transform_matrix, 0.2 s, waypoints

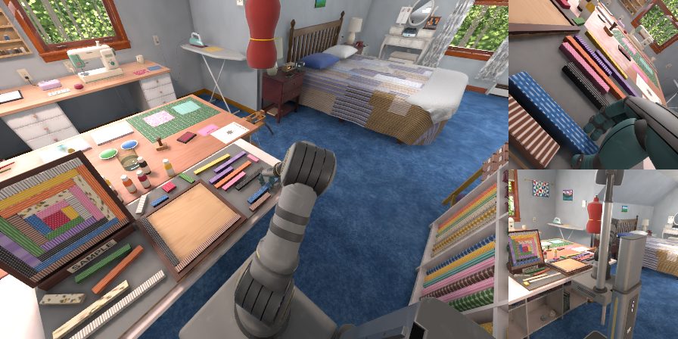R 340 -348 29, 0 0 -100, 100 1 0, 28, tips 13 19 104, 20 60 106, 6 60 105. Base. Camera -4 98 670, 49 -52 -70, -73 -69 0
matrix: -0.005 1.000 -0.002 0.340 1.000 0.005 0.001 -0.348 0.001 -0.002 -1.000 0.029; gripper: 0.028; thumb: 0.013 0.019 0.104; index: 0.020 0.060 0.106; middle: 0.006 0.060 0.105
base: 0.000 0.000 0.000

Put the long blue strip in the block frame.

matrix: -0.005 1.000 -0.002 0.340 1.000 0.005 0.001 -0.347 0.001 -0.002 -1.000 0.027; index: 0.020 0.059 0.106; middle: 0.006 0.059 0.105
